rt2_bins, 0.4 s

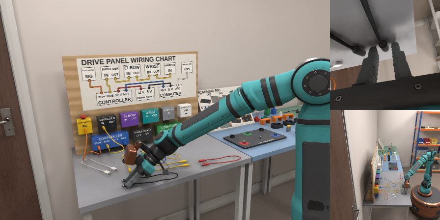R 405 550 19, -2 75 -67, -100 -4 -1, 22. Camera -416 562 517, 95 -20 -24, -22 -98 -4

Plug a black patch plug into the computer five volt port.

0 128 129 128 128 128 128 255
